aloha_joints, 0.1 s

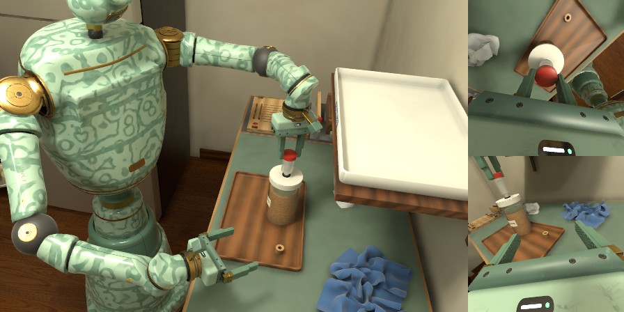R joints 50 28 -61 69 -45 40 -107, 581 -31 985, 36 93 -12, 93 -36 -2, 110. L joints 88 38 -71 85 130 -130 -124, 532 234 1110, 1 -1 -100, -58 -81 0, 41. Torso joints 394. Base. Camera 960 -555 1761, -49 63 -60, 77 64 4
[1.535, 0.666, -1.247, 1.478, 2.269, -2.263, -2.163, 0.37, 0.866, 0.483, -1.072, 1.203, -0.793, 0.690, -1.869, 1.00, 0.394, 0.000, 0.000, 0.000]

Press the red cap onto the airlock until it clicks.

[1.541, 0.661, -1.254, 1.472, 2.279, -2.271, -2.158, 0.27, 0.866, 0.484, -1.072, 1.205, -0.793, 0.689, -1.868, 1.00, 0.394, 0.000, 0.000, 0.000]
